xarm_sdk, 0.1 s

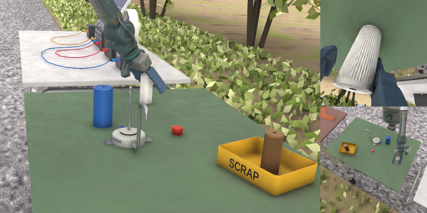R 632 527 850, 44 38 -82, -66 75 0, 69. Camera 477 -971 1250, 13 94 -30, 99 -12 6
arm.set_servo_cartesian([631.8, 526.6, 849.9, -179.8, 35.3, -138.8])
arm.set_gripper_position(650)

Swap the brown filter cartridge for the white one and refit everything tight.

arm.set_servo_cartesian([631.9, 526.7, 849.4, -179.9, 35.3, -138.8])
arm.set_gripper_position(310)
